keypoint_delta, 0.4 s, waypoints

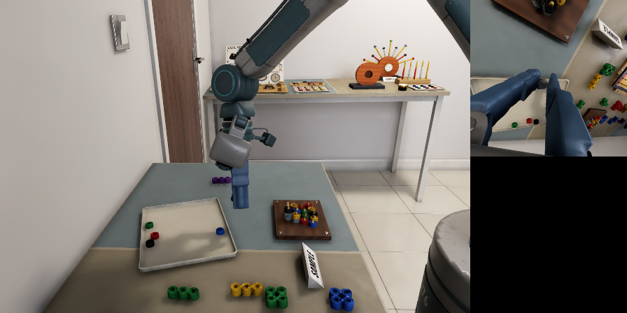R 1 359 622, 2 97 -26, 8 -26 -96, 16. Base. Camera 432, -1 38 93, 100 3 0

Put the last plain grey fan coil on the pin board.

R587502532502498495502500504
